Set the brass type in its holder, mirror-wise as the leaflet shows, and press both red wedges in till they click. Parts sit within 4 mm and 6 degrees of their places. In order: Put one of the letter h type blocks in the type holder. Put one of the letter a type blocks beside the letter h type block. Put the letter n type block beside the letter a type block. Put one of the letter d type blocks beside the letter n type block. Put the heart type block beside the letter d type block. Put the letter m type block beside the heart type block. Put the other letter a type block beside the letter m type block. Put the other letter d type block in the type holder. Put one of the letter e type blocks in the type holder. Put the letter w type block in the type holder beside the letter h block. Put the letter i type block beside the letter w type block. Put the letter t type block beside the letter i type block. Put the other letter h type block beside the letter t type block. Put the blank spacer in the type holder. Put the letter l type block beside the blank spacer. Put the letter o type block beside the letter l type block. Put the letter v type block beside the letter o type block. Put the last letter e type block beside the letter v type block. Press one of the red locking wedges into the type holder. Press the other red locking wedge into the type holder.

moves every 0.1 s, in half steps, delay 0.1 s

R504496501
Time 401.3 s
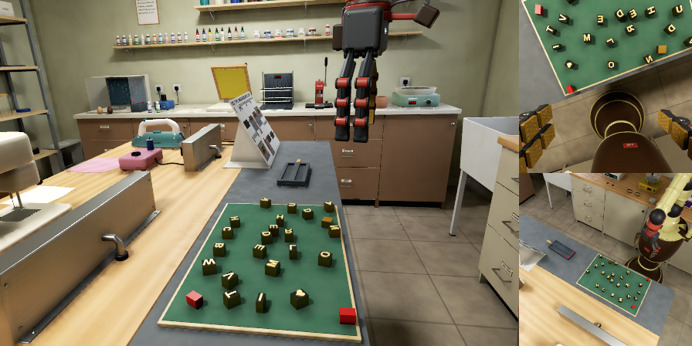C519 R539529383500600501545499589132e630411357

B502498500
B508493500
B517486500
B525479500
B532473500
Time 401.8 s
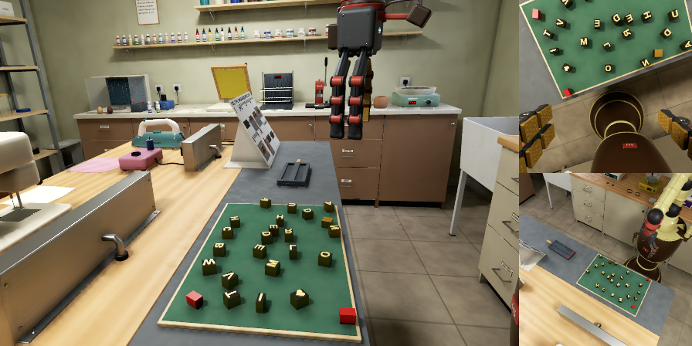C519 R537529388500600501545499589132e628411361

B536468500
B540466500
R506496496 B541465501
B540466501
B537468500
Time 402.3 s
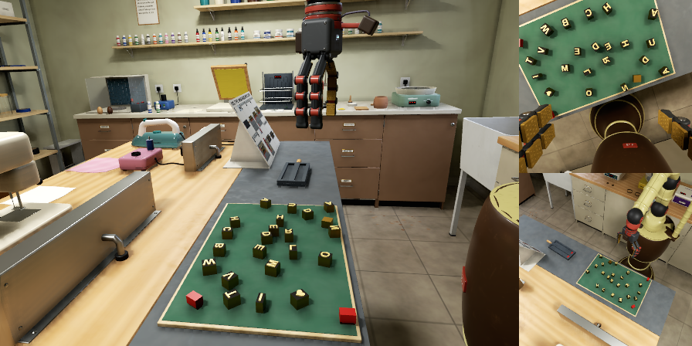C519 R526529414500600501545499589132e617411389

B532472500
B526478500
B518485500
B509492500
hold
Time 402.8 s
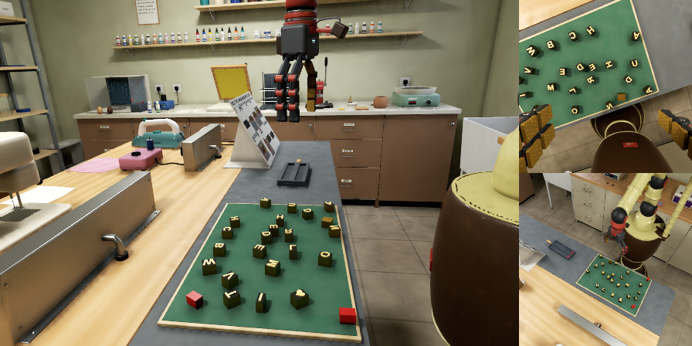C519 R521529429500600500545500589132e612411402

hold
hold
hold
hold
hold
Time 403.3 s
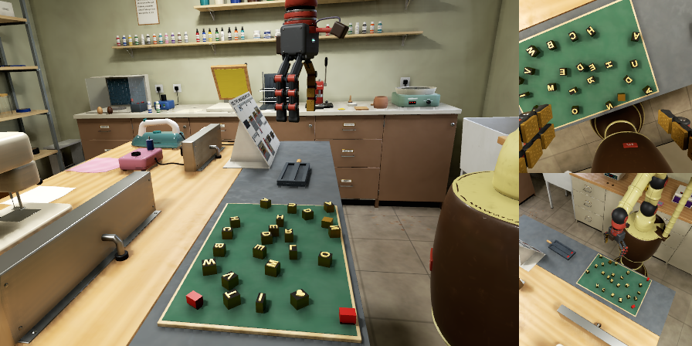C519 R521529428500600501545499589132e611411403

hold
hold
hold
hold
R505496515499500502460
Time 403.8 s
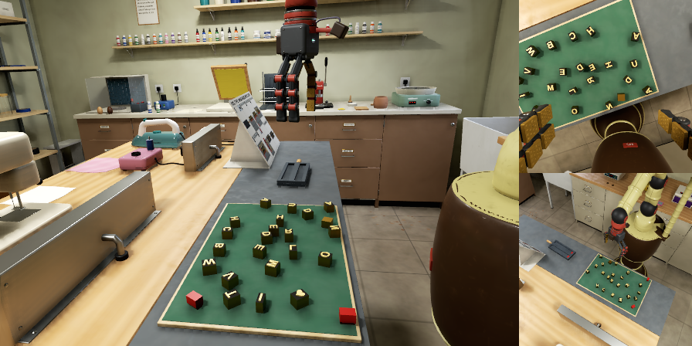C519 R521529428500600501545499589132e611411403

R512494530501498503460
R519492559502494505460
R527490584504492506500
R532488608503492508460
R535488622505490509460
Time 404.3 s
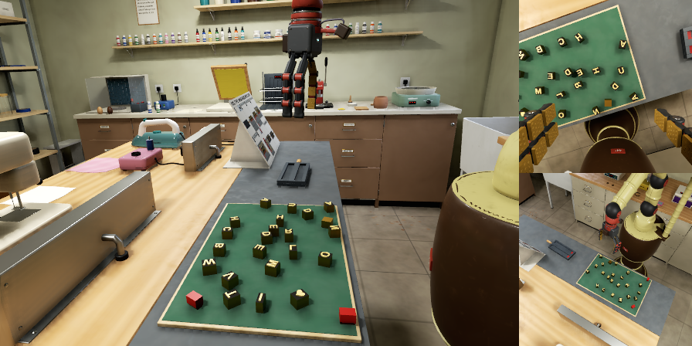C519 R525528445496600502541500591118e614410406

R537486629504490510460
R537486629504488510460
R537486629506486511460
R537486629507486509460
R537486629507486509460
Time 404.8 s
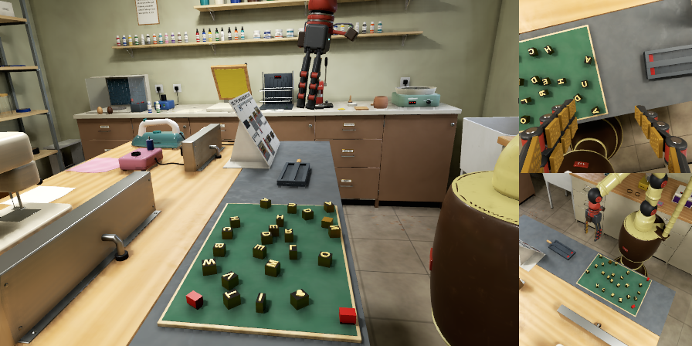C519 R533525475487599503531501595076e616411411

R535486628505484509464
R537486629504482510500
R537486629504482510500
R538486627504480510500
R535486624504478510500
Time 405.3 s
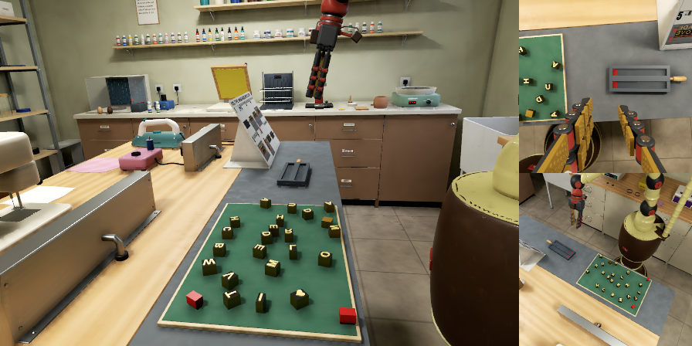C519 R544522511477597502514501599036e614415428

R532488614504480510500
R528490597503484508500
R519490566502488505500
R510492539503492503500
R505494515
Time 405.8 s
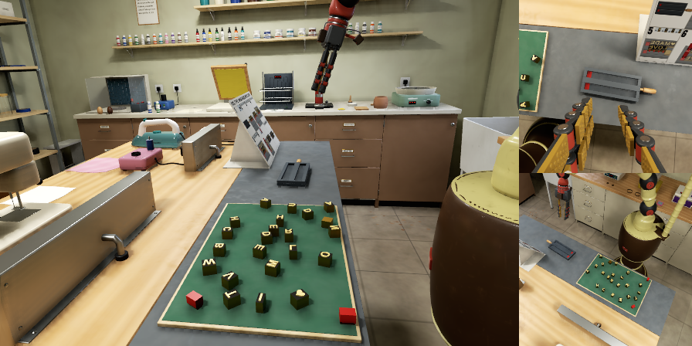C519 R550520533471596499501501600036e613420442

hold
hold
R501496496
hold
hold
R501494496
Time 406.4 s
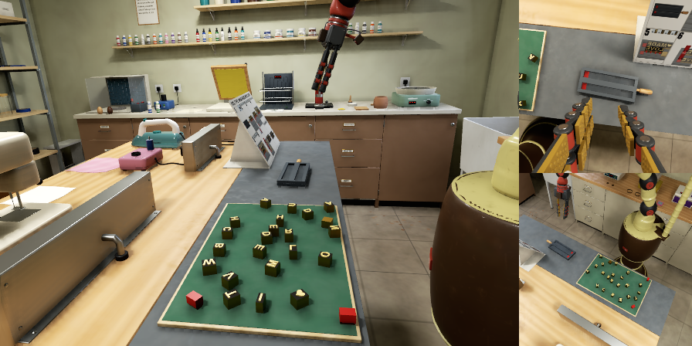C519 R550520534471596500500500600036e613420443

R502492494
hold
hold
hold
R496504488
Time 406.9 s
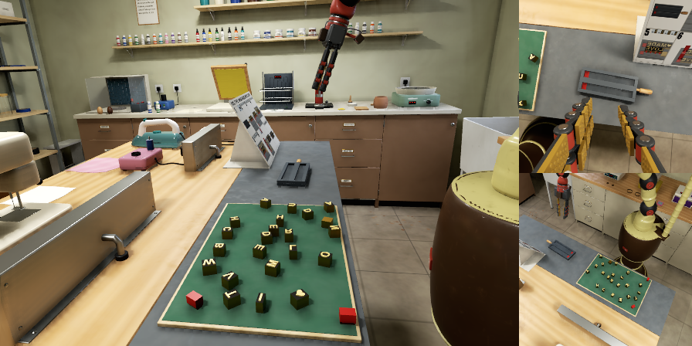C519 R550520534471596500500500600036e613420443

R490512472501502498500
R478526448500504496500
R468540429500504494500
R458554410499506491500
R454560400499506491500
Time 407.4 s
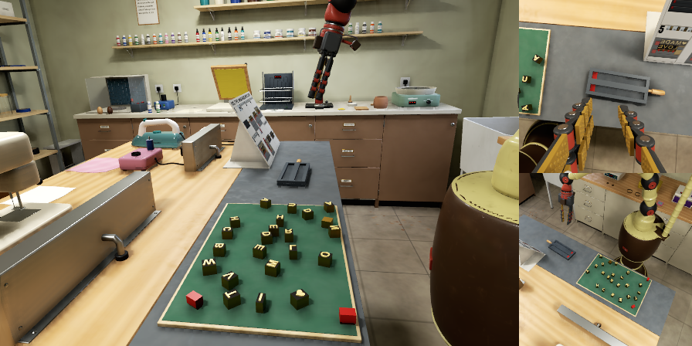C519 R545527523474596501502500600036e611419439

R453562397499506491500
R453562397499506491500
R453562395499506491500
R453562395499506491500
R453562395499504493500
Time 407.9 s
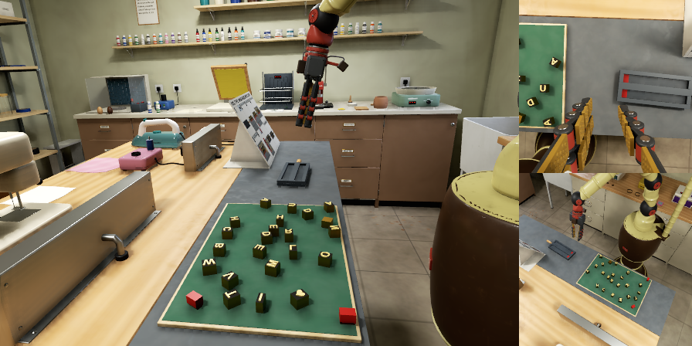C519 R532544497482598502508499600036e605419430

R453562397497502492500
R453564397497502492500
R453562397499502491500
R453564397499502491500
R453562397497502492500
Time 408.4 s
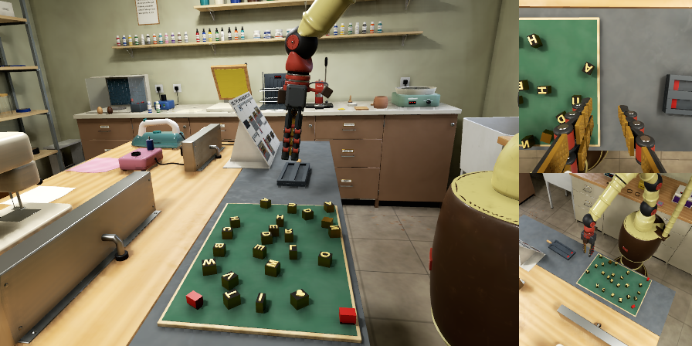C519 R519561470491600502511499599036e593422425

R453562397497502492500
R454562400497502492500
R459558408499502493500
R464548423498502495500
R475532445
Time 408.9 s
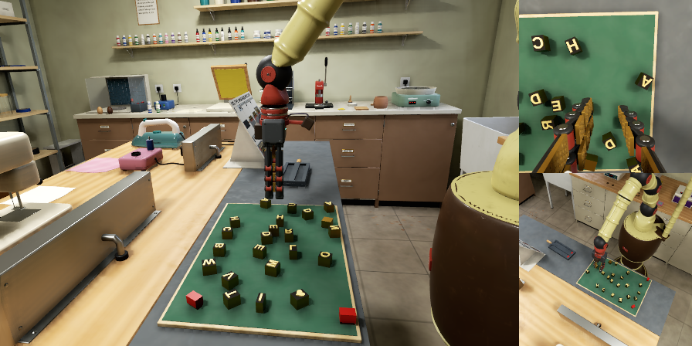C519 R506578445499600501513499599036e577431419

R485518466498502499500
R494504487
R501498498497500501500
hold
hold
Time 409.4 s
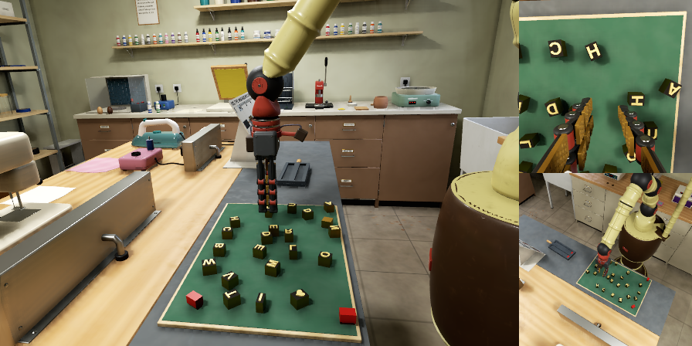C519 R503582439500600500514500599036e571434417

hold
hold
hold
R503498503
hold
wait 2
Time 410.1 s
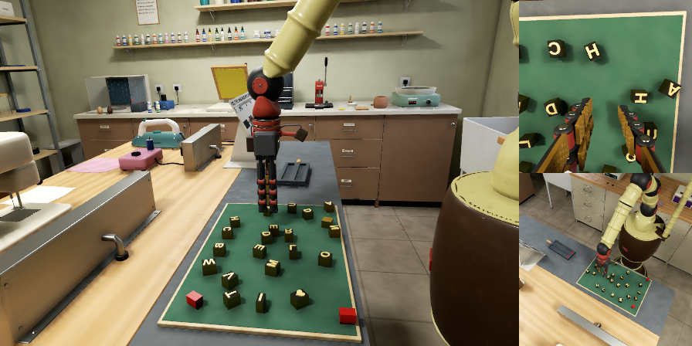C519 R503582439500600500514500599036e571434417

R499496502500506500500
R493496501500516500500
R481496503500530500500
R474496507500544500500
R464496509500556500500
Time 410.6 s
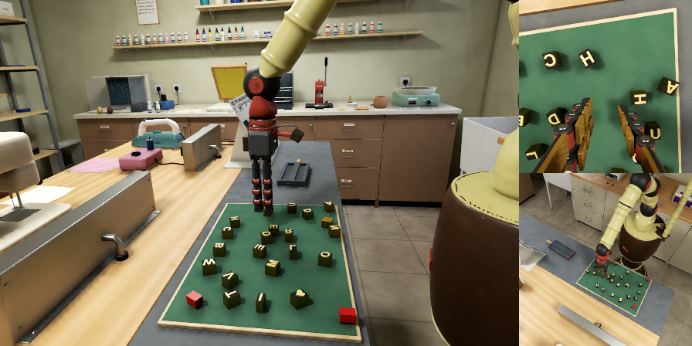C519 R500582439500600500528500596036e570435417

R460496510500564500500
R458496509500566500500
R460496510500568500500
R460496510500568500500
R460496510500566500500
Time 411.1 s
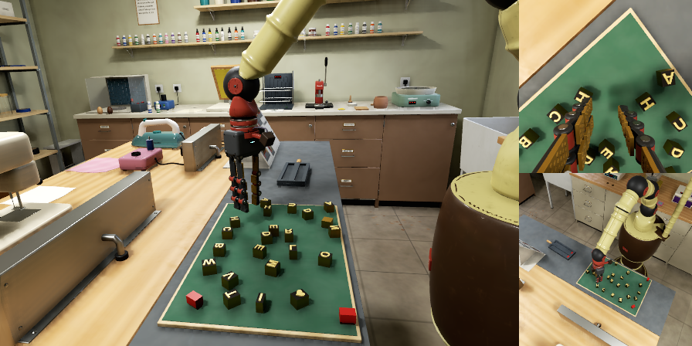C519 R489582442501600500576500564036e564440419

R462496509499560502500
R467498506501552503500
R478496506502538501500
R488496504500524500500
hold
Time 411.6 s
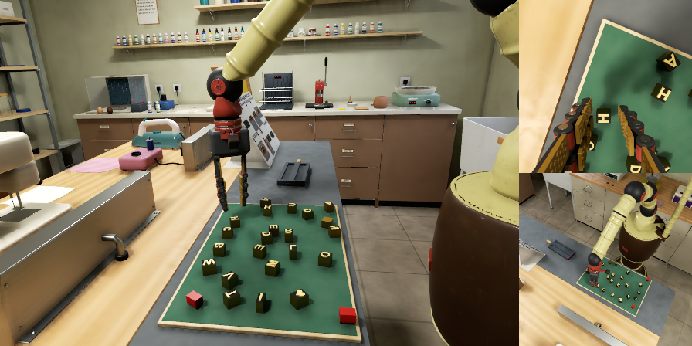C519 R480582443500600500597500523036e558444420

hold
hold
hold
R505502487
R510508476
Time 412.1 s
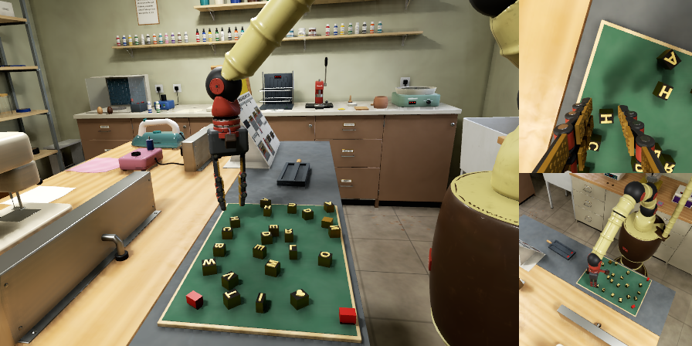C519 R480582443500600500598500522036e558444420

R511514472
R507518477
R505524487
R504526495500500500482
R504520500
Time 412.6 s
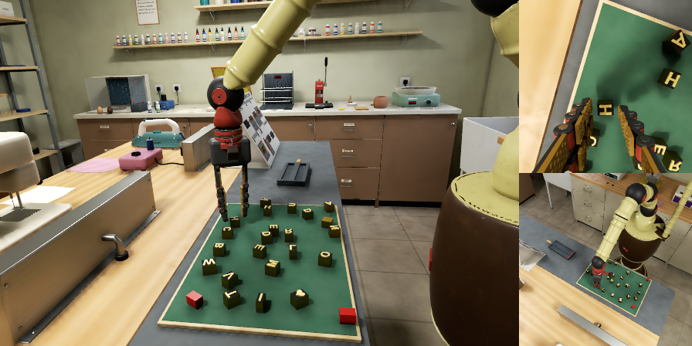C519 R481587438500600500598500522036e557446418

R504510500
hold
hold
R502496501
hold
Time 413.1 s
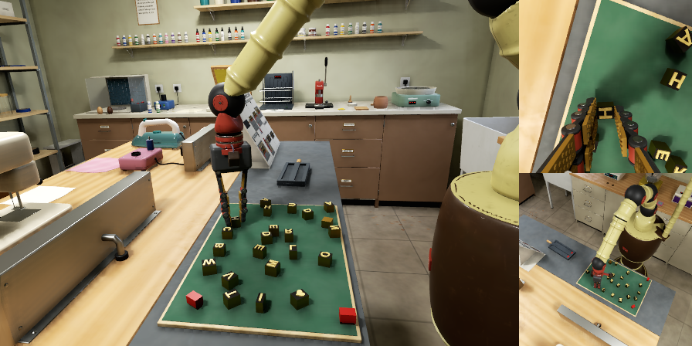C519 R481590438500600500598500522024e556447418

hold
hold
R502486501
R502474501
R502458501
R506450502
